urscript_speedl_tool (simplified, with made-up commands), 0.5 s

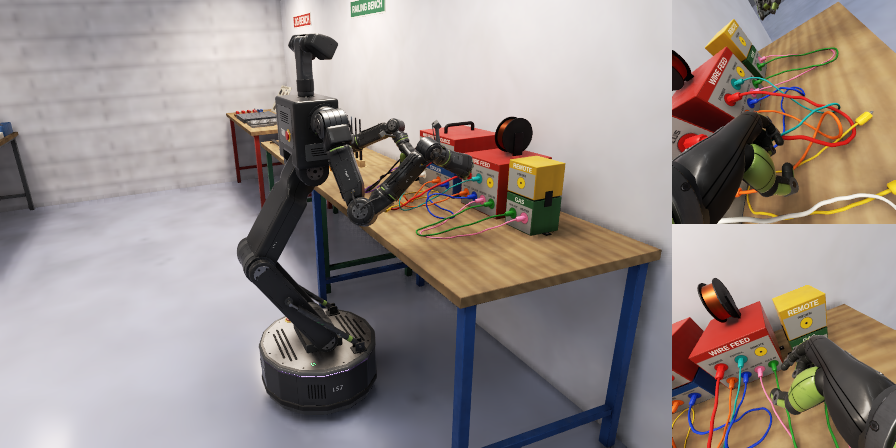R 417 436 1690, 16 61 78, 98 2 -21, 18, tips 15 23 124, 15 71 125, 6 43 74, -10 40 66, -21 39 59. L 285 540 2044, -8 100 -5, -65 -1 76, 18, tips 17 -22 107, 17 -66 108, 6 -43 74, -10 -40 66, -21 -39 60. Base. Camera 1457, -2 34 94, 100 5 0

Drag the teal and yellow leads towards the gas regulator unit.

right: speedl(in_tool([0.000, 0.000, 0.000, 0.00, 0.00, 0.00]), a=5)
right: rq_move(206)
right: set_thumb([0.000, 0.000, 0.000])
right: set_index([0.000, 0.000, 0.000])
right: set_middle([0.000, 0.000, 0.000])
right: set_ring([0.000, 0.000, 0.000])
right: set_little([0.000, 0.000, 0.000])
left: speedl(in_tool([-0.004, -0.003, 0.062, 0.00, 0.00, 0.00]), a=5)
left: rq_move(223)
left: set_thumb([0.001, -0.002, 0.000])
left: set_index([0.001, 0.004, 0.000])
left: set_middle([0.000, 0.000, 0.000])
left: set_ring([0.000, 0.000, 0.000])
left: set_little([0.000, 0.000, 0.000])
set_base([0.000, 0.000, 0.000])
